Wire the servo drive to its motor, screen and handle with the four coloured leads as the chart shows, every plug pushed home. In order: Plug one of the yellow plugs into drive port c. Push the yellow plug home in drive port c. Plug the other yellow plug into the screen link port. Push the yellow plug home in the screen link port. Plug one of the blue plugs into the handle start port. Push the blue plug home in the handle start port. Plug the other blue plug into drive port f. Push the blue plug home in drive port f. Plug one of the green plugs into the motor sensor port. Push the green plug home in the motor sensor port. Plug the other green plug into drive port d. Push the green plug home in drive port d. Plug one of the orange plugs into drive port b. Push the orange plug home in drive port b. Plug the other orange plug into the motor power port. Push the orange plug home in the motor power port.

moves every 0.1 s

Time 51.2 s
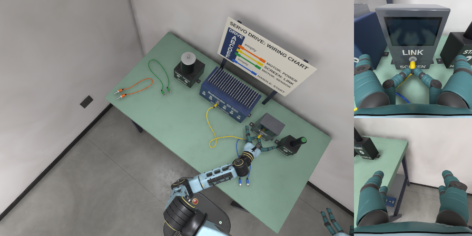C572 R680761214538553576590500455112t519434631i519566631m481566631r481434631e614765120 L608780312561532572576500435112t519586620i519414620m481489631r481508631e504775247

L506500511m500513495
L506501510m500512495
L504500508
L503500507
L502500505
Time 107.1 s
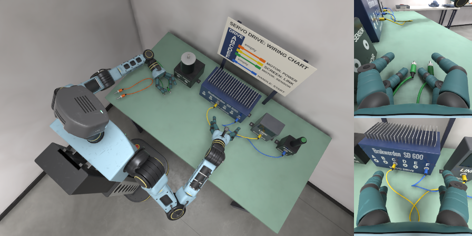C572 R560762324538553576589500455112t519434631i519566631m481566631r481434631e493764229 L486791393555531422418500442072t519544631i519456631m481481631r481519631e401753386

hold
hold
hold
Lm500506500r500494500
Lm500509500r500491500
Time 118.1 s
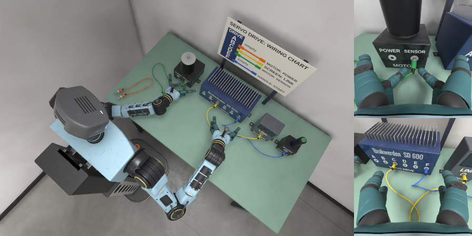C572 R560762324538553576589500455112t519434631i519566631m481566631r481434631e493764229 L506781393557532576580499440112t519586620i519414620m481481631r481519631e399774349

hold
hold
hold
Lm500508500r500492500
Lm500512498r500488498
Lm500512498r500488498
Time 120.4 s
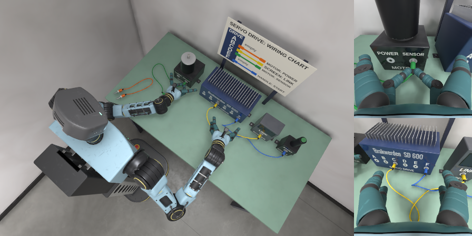C572 R559761323538553576589500455112t519434631i519566631m481566631r481434631e493764229 L508780394557532576580500440112t519586620i519414620m481490631r481509630e402773349

L502500506
L500500504
L499500503e499500504
hold
hold
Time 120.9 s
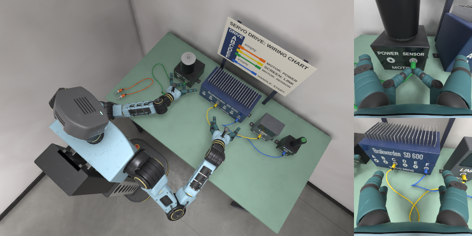C572 R560761323538553576589500455112t519434631i519566631m481566631r481434631e493764230 L508780394557532576580500440112t519586620i519414620m481490631r481509630e401773350

hold
Lm500502499r500500499
Lm500493499r500507499
hold
Lm500493498r500507498
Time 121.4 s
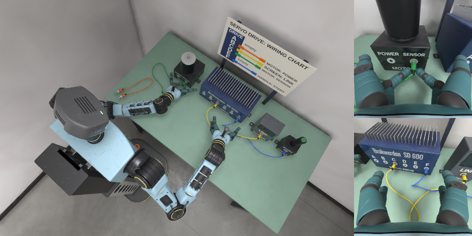C572 R560762324538553576589500455112t519434631i519566631m481566631r481434631e493764230 L508780395556532576580500440112t519586620i519414620m481485630r481515630e401773350

Lm500492500r500508499
L499498499500500500500m500496501r500507500
Lm500498502r500502502
Lm500501501r500499502
Lr500497502
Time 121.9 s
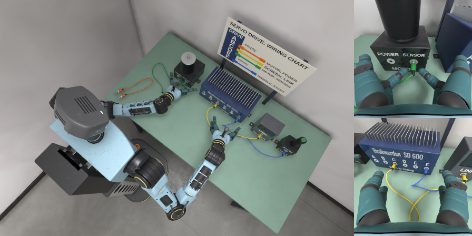C572 R560762324538553576589500455112t519434631i519566631m481566631r481434631e493764229 L508780395556532576580500440112t519586620i519414620m481481631r481520630e401773350

hold
hold
hold
L492488493500502500500
L485477487499506500500
L477471483497514502500
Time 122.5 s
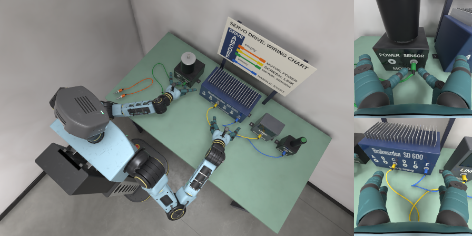C572 R560762324538553576589500455112t519434631i519566631m481566631r481434631e493764229 L507777393558532575579500439112t519586620i519414620m481482631r481518631e399774350

L471473485495522504500e459505519
L468478488494528506500e452500533
L467483490494532507500e450493544
L468486491494534509500e451485550
L469487491495535510500e453476554
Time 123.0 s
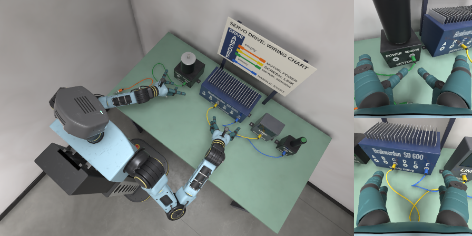C572 R559762324538553576589500455112t519434631i519566631m481566631r481434631e493765229 L495769388578543546551500414112t519586620i519414620m481482631r481518631e381774363

L469488491496535510500e455468555
L470490492497536509500
L471493494498536507500
L474495496499537505500
L477499498499537501500
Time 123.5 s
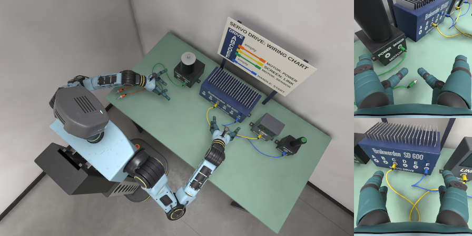C572 R559761324538553576589500455112t519434631i519566631m481566631r481434631e493764229 L484766384584554503503501400112t519586620i519414620m481482631r481518631e364759383

L480502501498536498500
L484505505497535493500
L488508509496534490500
L492512512494533487500
L495517512492532486500
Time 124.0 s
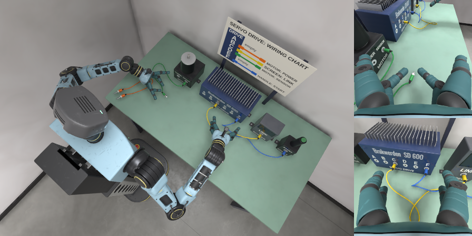C572 R559761324538553576589500455112t519434631i519566631m481566631r481434631e493764229 L477769385579547460455500411112t519586620i519414620m481482631r481518631e360752389

L499527508492529486500
L502537504493525488500
L504542499495517492500
L504541496
L503528496
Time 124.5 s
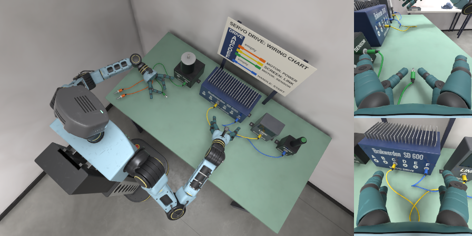C572 R560762324538553576589500455112t519434631i519566631m481566631r481434631e493764229 L478783386567530432429500430112t519586620i519414620m481482631r481518631e375759386

L501515497
hold
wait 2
L499499500500500500500
hold
hold
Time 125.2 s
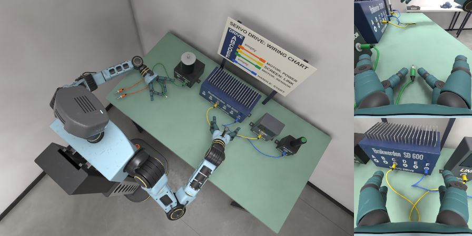C572 R560761324538553576589500455112t519434631i519566631m481566631r481434631e493764229 L478787386567531432428500430112t519586620i519414620m481482631r481518631e376760385

L499500499
L499502499
L499504499500501500500
L499505500
L499505500
L499506500
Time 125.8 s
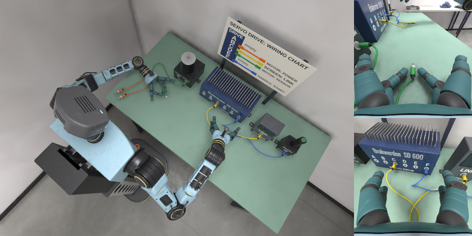C572 R560762324538553576589500455112t519434631i519566631m481566631r481434631e493764229 L478788386566531431428500431112t519586620i519414620m481482631r481518631e377760385

L499506499
L499505499
L499504499
L499503499
L499503500
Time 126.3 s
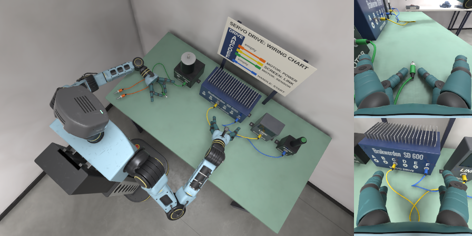C572 R560761324538553576589500455112t519434631i519566631m481566631r481434631e493764229 L478791386566531431428500431112t519586620i519414620m481482631r481518631e377760384

L499504500
hold
L499500500m500500501
hold
hold
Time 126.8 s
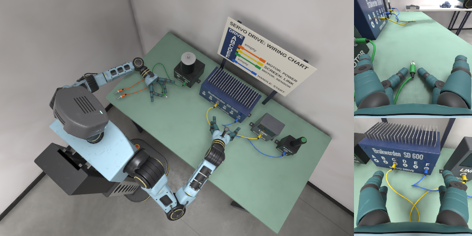C572 R559762324538553576589500455112t519434631i519566631m481566631r481434631e493764229 L478791386566530431428500431112t519586620i519414620m481482631r481518631e378761384

Lm500500501
Lm500499501
L499500499m500498501
hold
L499499499
hold
Lm500500499
Lm500500498
hold
Lm500500499
hold
Lm500500501
Lm500507501r500491500
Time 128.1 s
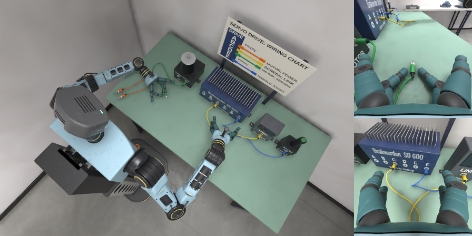C572 R560761324538553576589500455112t519434631i519566631m481566631r481434631e493764229 L478791386566531431428500431112t519586620i519414620m481482631r481518631e378761384

hold
Lm500509500r500491500
Lm500507500r500494500
Lm500510499r500491498
Lm500511498r500488497
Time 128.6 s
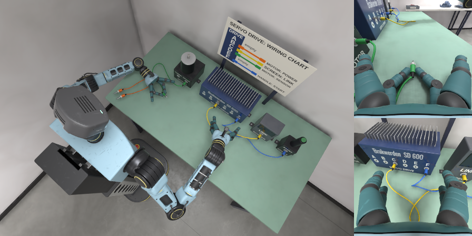C572 R559761324538553576589500455112t519434631i519566631m481566631r481434631e493764229 L478791386566531431428500431112t519586620i519414620m481487633r481512633e377760384

Lm500513497r500486495
Lm500516494r500484494
Lr500484493
hold
hold
L499490499
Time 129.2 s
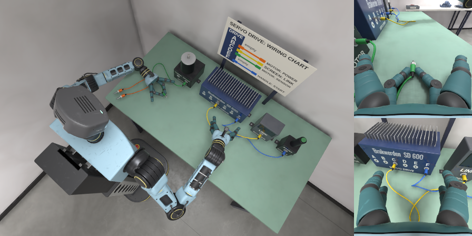C572 R559761324538553576589500455112t519434631i519566631m481566631r481434631e493764229 L478791386566531431428500431112t519586620i519414620m481488634r481511633e377760384

L499480499
L499470499
L499466499
L499466500
L499470500
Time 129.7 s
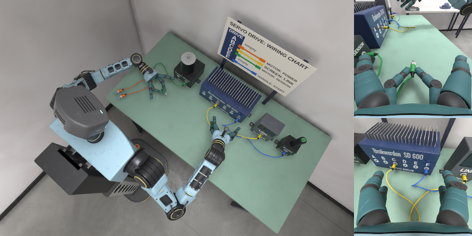C572 R559761324538553576589500455112t519434631i519566631m481566631r481434631e493764229 L478779386566531432428500431112t519586620i519414620m481488634r481511633e375758386

L499480500
hold
hold
hold
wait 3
L500499499
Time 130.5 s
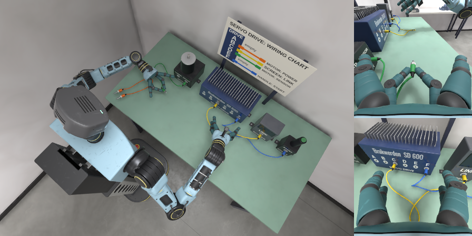C572 R560761324538553576589500455112t519434631i519566631m481566631r481434631e493764229 L478775386566531431428500431112t519586620i519414620m481488634r481511633e374757387

L500499498
hold
hold
hold
hold
B499494500
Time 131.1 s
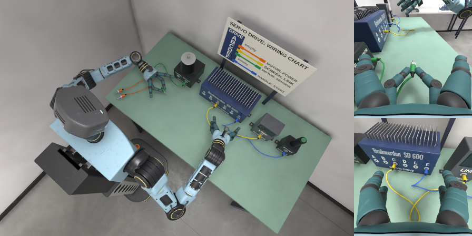C572 R560761324538553576589500455112t519434631i519566631m481566631r481434631e493764229 L479775385566531431428500431112t519586620i519414620m481488634r481511633e374757387

B498485500
B497474500
B496463500
B495454500
B495447500
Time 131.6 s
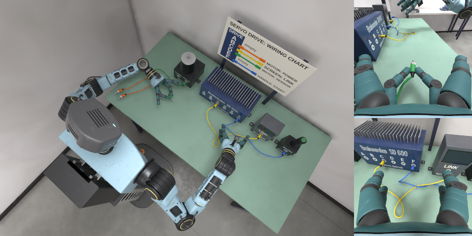C572 R572761311538553576589500455112t519434631i519566631m481566631r481434631e504764218 L491775372566531431428500431112t519586620i519414620m481488634r481511633e385757376

B494442500
B494438501
B493436501
B493437500
B493440500
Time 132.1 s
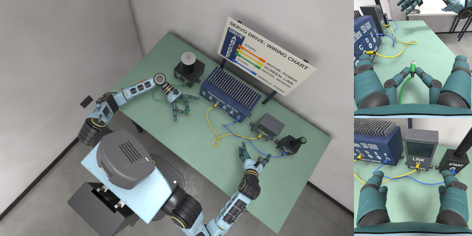C572 R596762287538553576589500455112t519434631i519566631m481566631r481434631e527764195 L514775349566531431428500431112t519586620i519414620m481488634r481511633e408757353

B494445500
B495452500
B496460500
B497469500
B498480500
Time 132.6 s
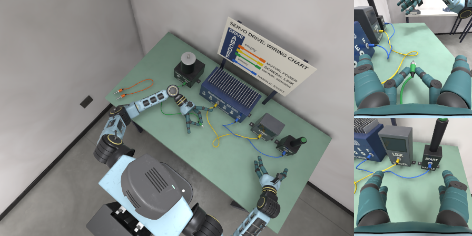C572 R611762272538553576590500455112t519434631i519566631m481566631r481434631e544764178 L530775333566531432428500431112t519586620i519414620m481488634r481511633e425757336

B499491500
hold
hold
hold
hold
